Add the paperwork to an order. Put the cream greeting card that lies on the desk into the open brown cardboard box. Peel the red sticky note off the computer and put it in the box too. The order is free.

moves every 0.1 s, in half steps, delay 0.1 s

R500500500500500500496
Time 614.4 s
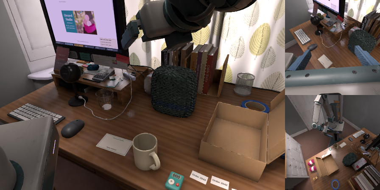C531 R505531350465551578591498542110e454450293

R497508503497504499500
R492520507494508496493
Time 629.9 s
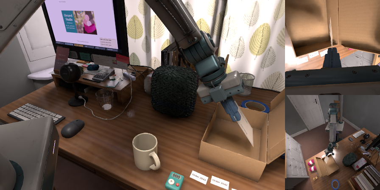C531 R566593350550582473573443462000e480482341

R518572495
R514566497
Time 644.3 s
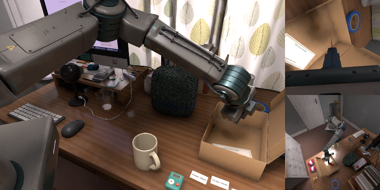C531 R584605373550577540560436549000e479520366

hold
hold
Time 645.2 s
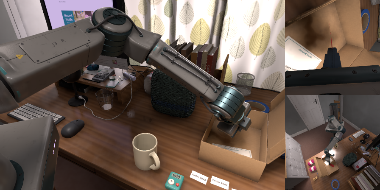C531 R583621373550577541560436548000e481532367

R492516497492500512510
R490514491486500518508
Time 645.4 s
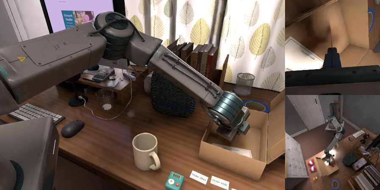C531 R583623373548579539561438549000e482532366

R489518487481500522519
R487518488478500526500
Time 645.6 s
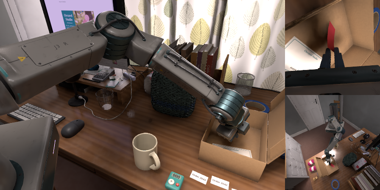C531 R582625371542584535565446553006e483532365

R485518489477500528513
R488516490477502528500
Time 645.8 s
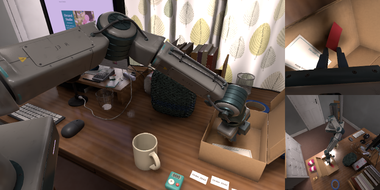C531 R580627370533590527570457557030e485533364

R489512489478502528506e517538489
R490510491478500528500
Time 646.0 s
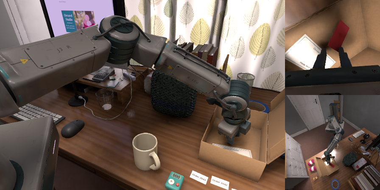C531 R579628369524595519574469560036e486537363

R490510491477500528505
R495508491478500528500
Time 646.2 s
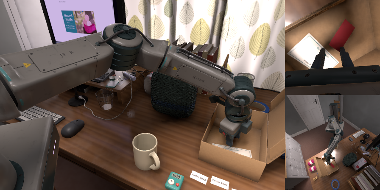C531 R578630369514598511577482562041e489541360

R495506493481500524503
R497504497486500518500
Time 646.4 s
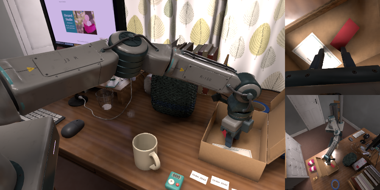C531 R577630368504600503578495563044e493545356

R497502499490500512500
hold
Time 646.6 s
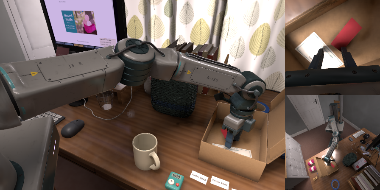C531 R577631367498600498578503563044e496547353

hold
hold
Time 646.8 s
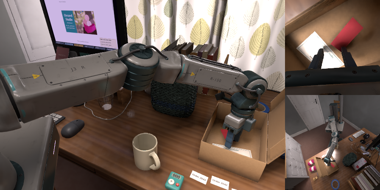C531 R577631367496600497578505563044e497548352

R500500500
hold
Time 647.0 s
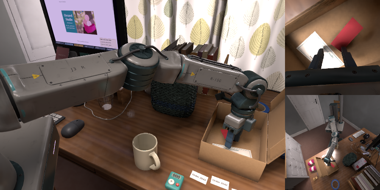C531 R577631367496600497578505563044e496548352

R500502500
R500504500
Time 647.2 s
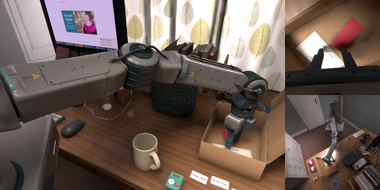C531 R577631367496600497578505563044e497548352

R500506500
R500506500
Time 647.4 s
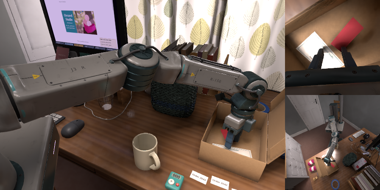C531 R577632367496600497578505563044e497548352

R500506500
R500508500
